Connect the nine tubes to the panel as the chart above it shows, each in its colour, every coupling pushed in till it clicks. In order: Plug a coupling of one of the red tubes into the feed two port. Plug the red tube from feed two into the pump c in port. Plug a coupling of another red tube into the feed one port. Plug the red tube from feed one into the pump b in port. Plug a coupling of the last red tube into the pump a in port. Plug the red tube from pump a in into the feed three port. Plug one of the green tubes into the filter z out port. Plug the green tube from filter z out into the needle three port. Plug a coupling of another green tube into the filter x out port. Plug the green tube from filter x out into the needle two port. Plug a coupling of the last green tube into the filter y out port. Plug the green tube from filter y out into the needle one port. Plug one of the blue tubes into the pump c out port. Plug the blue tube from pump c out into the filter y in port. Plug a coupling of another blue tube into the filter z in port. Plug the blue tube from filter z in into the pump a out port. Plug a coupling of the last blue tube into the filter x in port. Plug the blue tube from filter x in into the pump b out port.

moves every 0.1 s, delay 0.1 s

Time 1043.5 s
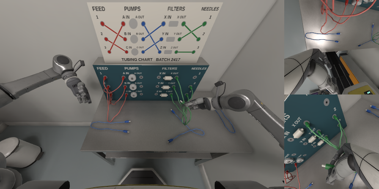C547 R565611337410541511540572557002t518538621i519562623m507549568r489547560e646597247 L433589326565499424499400500017t516473622i517426623m507453580r489456572e361563286 E500546

R544482534485528514500t503524490
R542486537486527514500t503524490
R540493540488526514500t503524490
R536498543489524513500t503524490
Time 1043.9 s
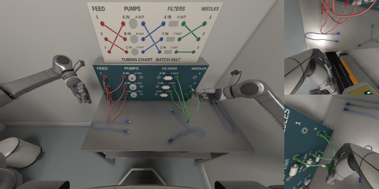C547 R583603354412528539539589524002t518538621i519562623m507549568r489547560e647592250 L433589326565499424499400500017t516473622i517426623m507453580r489456572e361563286 E500546

R531502543490520512500t503524490e491506528
R525502543492517510500t503524490e489506531
R516502539495512506500t503524490
R508500533498507503500t503524490
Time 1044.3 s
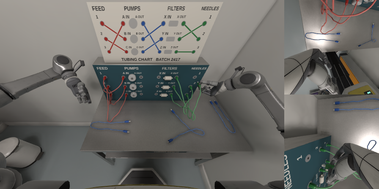C547 R595604373421521558527596501002t518538621i519562623m507549568r489547560e644594260 L433589326565499424499400500017t516473622i517426623m507453580r489456572e361563286 E500546

R503500523t503524490
R500499514t503524490
R499499506t502522491i504478487
Rt502516494i503483491m500501499r500500499
